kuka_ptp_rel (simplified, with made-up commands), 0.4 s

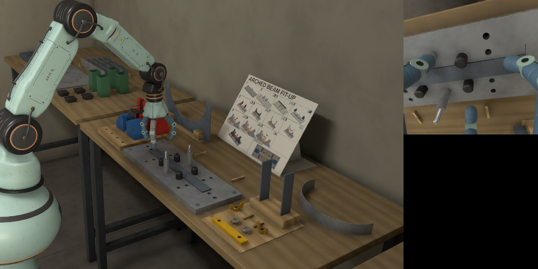R joints -5 21 105 -7 46 -39, 471 24 981, 3 -7 -100, 67 74 -3, 92, tips 0 -56 147, 46 26 147, -46 27 147. Torso joints 282. Base. Camera -334 -1382 1706, 53 75 -40, 82 -57 4

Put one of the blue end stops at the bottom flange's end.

PTP_REL {A1 -11.45, A2 1.99, A3 -3.26, A4 -3.25, A5 -1.29, A6 -6.35}
GRIP(96.4)
